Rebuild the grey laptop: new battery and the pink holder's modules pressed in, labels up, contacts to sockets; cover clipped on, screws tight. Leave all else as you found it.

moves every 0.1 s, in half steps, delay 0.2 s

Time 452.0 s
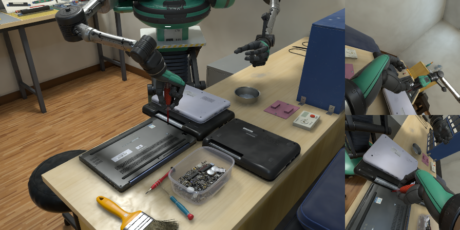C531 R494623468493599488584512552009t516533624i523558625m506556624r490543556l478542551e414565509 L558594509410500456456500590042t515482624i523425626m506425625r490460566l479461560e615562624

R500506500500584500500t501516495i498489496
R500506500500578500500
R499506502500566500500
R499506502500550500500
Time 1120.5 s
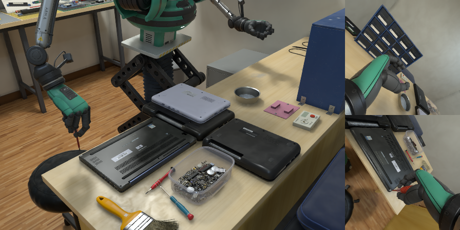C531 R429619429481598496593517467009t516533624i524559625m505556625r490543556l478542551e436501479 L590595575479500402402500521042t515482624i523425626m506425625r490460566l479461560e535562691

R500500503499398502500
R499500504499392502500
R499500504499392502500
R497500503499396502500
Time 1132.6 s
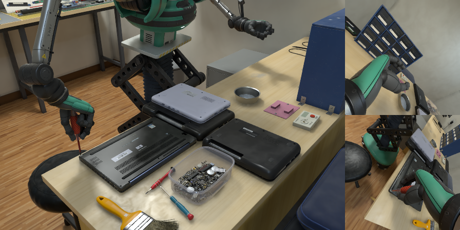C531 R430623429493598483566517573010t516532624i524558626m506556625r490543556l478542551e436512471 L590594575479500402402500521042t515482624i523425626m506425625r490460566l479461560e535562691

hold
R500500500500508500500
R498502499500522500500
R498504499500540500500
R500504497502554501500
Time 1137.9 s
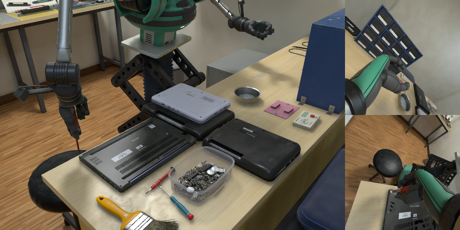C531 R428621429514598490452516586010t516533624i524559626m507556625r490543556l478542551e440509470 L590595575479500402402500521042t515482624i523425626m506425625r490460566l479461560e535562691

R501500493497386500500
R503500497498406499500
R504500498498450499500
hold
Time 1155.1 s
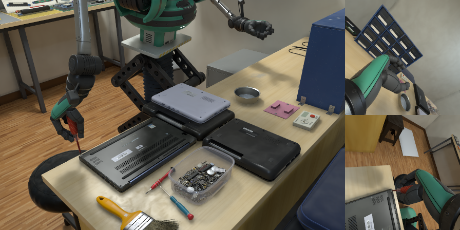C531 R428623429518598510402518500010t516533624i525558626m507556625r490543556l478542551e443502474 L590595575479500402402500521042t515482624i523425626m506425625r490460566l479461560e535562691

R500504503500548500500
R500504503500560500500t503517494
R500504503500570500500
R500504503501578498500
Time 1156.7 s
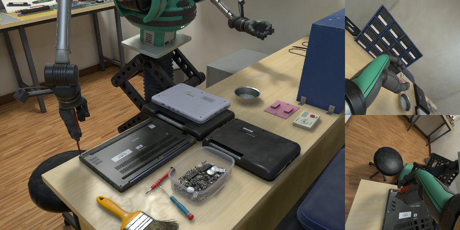C531 R428623430516598486462519590010t516533624i525558625m507556625r490543556l478542551e438510470 L590595575478500402402500522042t515482624i523425626m506425625r490460566l479461560e535562691

R502504501502560501500
R504504501502572501500
R504504501501578498500
R503504500501580498500
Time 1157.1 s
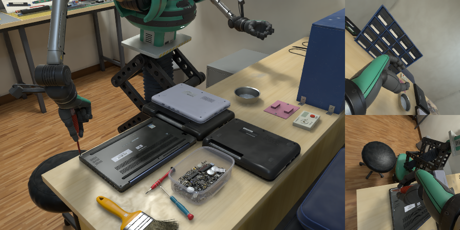C531 R429623430510598482496519598009t516533624i525558625m507556625r490543556l478542551e437512470 L590595575479500402402500521042t515482624i523425626m506425625r490460566l479461560e535562691

R503504500503578500500
R503504500503570500500
R500504500501556498500
R500504500500534500500
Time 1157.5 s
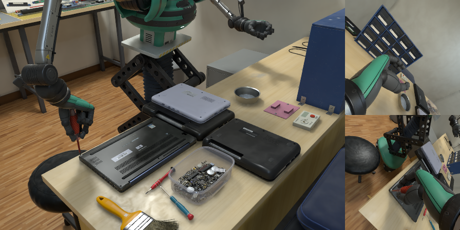C531 R429623429499598479550518585009t516533624i525558625m507556625r490543556l478542551e435512471 L590595575479500402402500521042t515482624i523425626m506425625r490460566l479461560e535562691

hold
hold
R499504502501502498500
R500504500501516498500
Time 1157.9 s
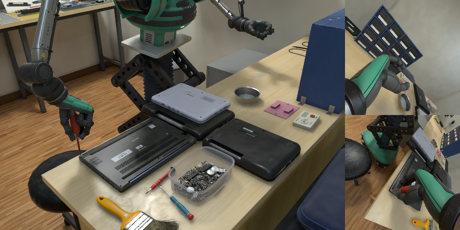C531 R429623429495598480566519573010t516533624i525558625m507556625r490543556l478542551e434511472 L590595575479500402402500521042t515482624i523425626m506425625r490460566l479461560e535562691

R502504501502532501500
R503504500502548501500
R503504500501560498500
R501504498501570498500
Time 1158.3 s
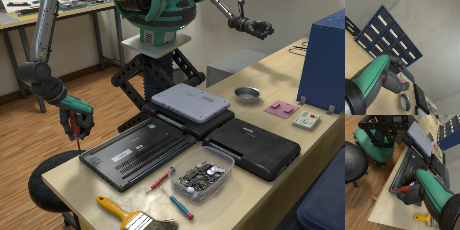C531 R429623429493598481574518565010t516533624i525558625m507556625r490543556l478542551e433511473 L590594575478500402402500522042t515482624i523425626m506425625r490460566l479461560e535562691

R501506498503576500500i497490496m499498499
R501504498502580501500
R501504498500580500500
R501504498501570498500
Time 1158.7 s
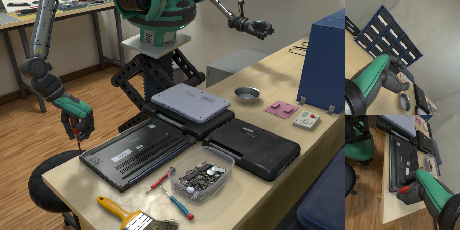C531 R429623429483598488597519516009t516533624i524558625m506556625r490543556l478542551e433508475 L590594575479500402402500521042t515482624i523425626m506425625r490460566l479461560e535562691

R500504500501556498500
R500504500500534500500
hold
hold
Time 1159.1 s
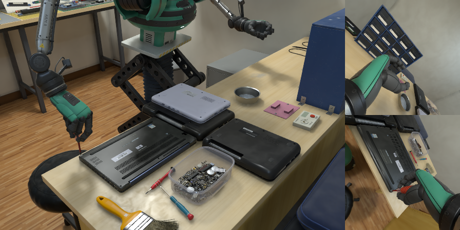C531 R429623428480598496594519472009t516533624i524558625m505556625r490543556l478542551e432504478 L590594575479500402402500521042t515482624i523425626m506425625r490460566l479461560e535562691

R500504500501502498500
R498504499501514498500
R500504497500530500500
R500504497502548501500
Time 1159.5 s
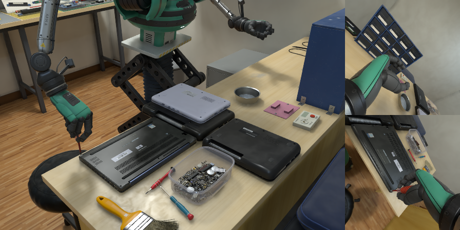C531 R429623428480598497593518468009t516533624i524558625m505556625r490543556l478542551e432504479 L590595575479500402402500521042t515482624i523425626m506425625r490460566l479461560e535562691

R501504496502560501500
R499504494501570498500
R498504496500578500500
R498506496500580500500
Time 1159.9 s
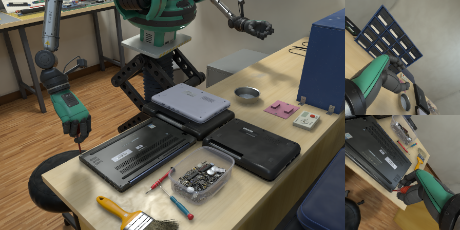C531 R430623428479598505575519437009t516533624i524558625m505556625r490543556l478542551e433502480 L590595575479500402402500521042t515482624i523425626m506425625r490460566l479461560e535562691

R498504496502578501500
R497504497502570501500
R498504499500556500500
R500504500500534500500
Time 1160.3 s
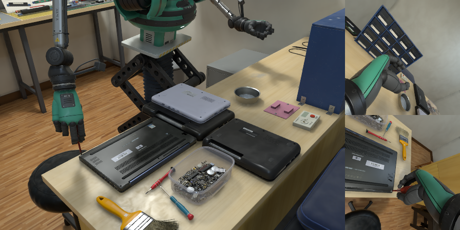C531 R429623427485598515530519407009t516533624i524558625m505556624r490543556l478542551e432500484 L590595575479500402402500521042t515482624i523425626m506425625r490460566l479461560e535562691

hold
hold
hold
R500494500
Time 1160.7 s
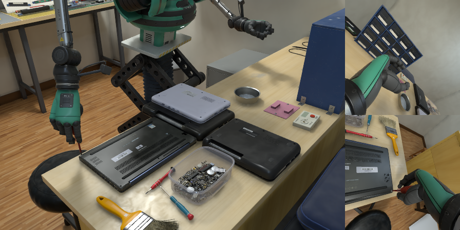C531 R429623427488598518510519402009t516533624i524558625m505556625r490543556l478542551e426501487 L590594575478500402402500522042t515482624i523425626m506425625r490460566l479461560e535562691

R500486500501492498500
R501486498498454499500t502517494m501498499
R504492501497412497500t501512496i498492497m501500500
R502498507498390499500
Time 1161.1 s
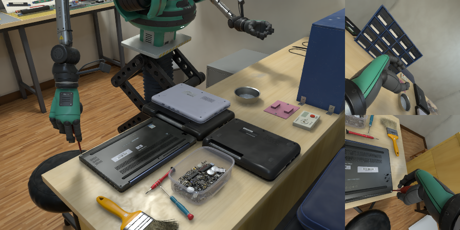C531 R429622427488598518516519403009t516533624i524558625m506556625r490543556l478542551e430499486 L590594575479500402402500521042t515482624i523425626m506425625r490460566l479461560e535562691

R499500507498384499500t501514496i498490497m500498500
R499500507498384499500t502516495m500497499
R499500507500386497500i498489496
R498500509501386498500
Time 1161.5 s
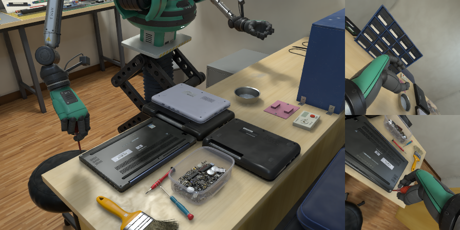C531 R430621427480598503580518443010t516533624i524559626m506556625r490543556l478542551e436499481 L590594575479500402402500521042t515482624i523425626m506425625r490460566l479461560e535562691

R497500507500384500500
R496500505498384499500
R495500503500386497500
R495502503500386500500
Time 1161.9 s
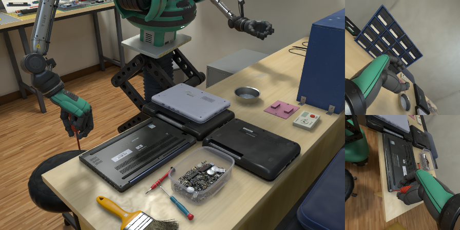C531 R429621429485598487596518521010t516533624i524558625m506556625r490543556l478542551e435505476 L590595575479500402402500521042t515482624i523425626m506425625r490460566l479461560e535562691

R494502501500386500500
R494500501500384500500
R494498501499384502500
R496500499499386502500
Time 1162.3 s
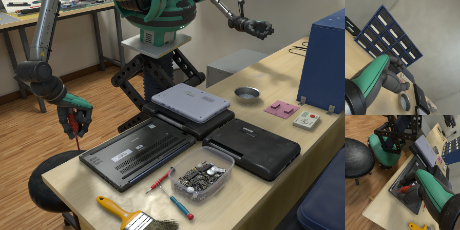C531 R429621429500598481549517586010t516533624i524558625m506556625r490543556l478542551e435511471 L590594575478500402402500522042t515482624i523425626m506425625r490460566l479461560e535562691

R498500499499386502500
R498500499499386502500
R498498496499386502500
R500500497499386502500
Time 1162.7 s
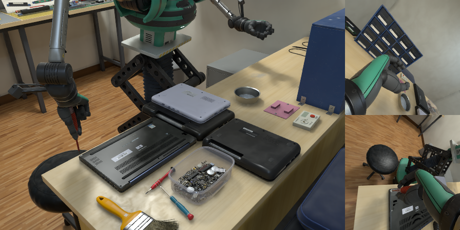C531 R428621429514598487469517593010t516533624i524558625m506556625r490543556l478542551e438511470 L590594575479500402402500521042t515482624i523425626m506425625r490460566l479461560e535562691

R501500496497386500500
R501500498497386500500
R503500497497392500500
R503500500497432500500
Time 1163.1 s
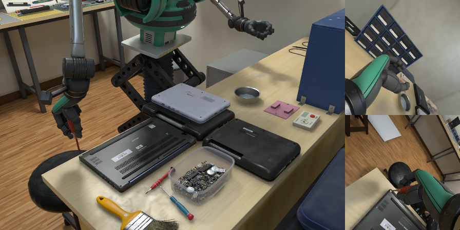C531 R428622429519598501410517540010t516533624i524558625m506556625r490543556l478542551e442505472 L590594575479500402402500521042t515482624i523425626m506425625r490460566l479461560e535562691

R503500500499474502500
hold
hold
R499504502
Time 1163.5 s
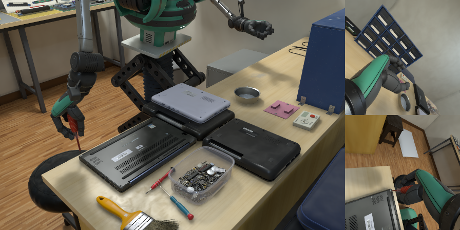C531 R428622429516598508401516499010t516533624i524558625m506556625r490543556l478542551e444501475 L590594575479500402402500521042t515482624i523425626m506425625r490460566l479461560e535562691

R499506502
R497508500
R498506499
hold
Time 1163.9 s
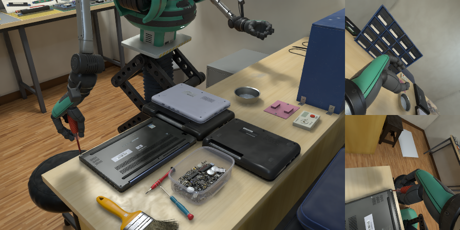C531 R428623429516598508401516500010t516533624i524558625m506556625r490543556l478542551e444501474 L590594575479500402402500521042t515482624i523425626m506425625r490460566l479461560e535562691

hold
R502502501
hold
R502500501
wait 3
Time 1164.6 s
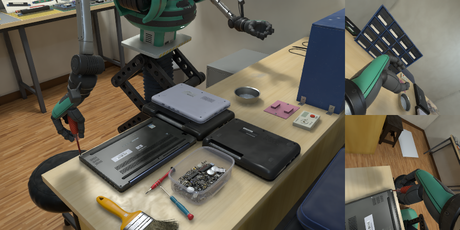C531 R428623429516598508401516500010t516533624i524558625m506556625r490543556l478542551e444502474 L590595575479500402402500521042t515482624i523425626m506425625r490460566l479461560e535562691

R500502500500508500500
R502502501501524498500
R502504501501540498500
R502504501500554500500
R503504503500566500500
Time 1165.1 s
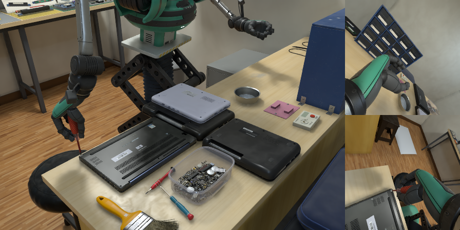C531 R428623429518598506402517511010t516533624i524558625m506556625r490543556l478542551e444502473 L590595575479500402402500521042t515482624i523425626m506425625r490460566l479461560e535562691

R502504501501574498500
R502504501501578498500
R502504501503580500500
R502504501503574500500
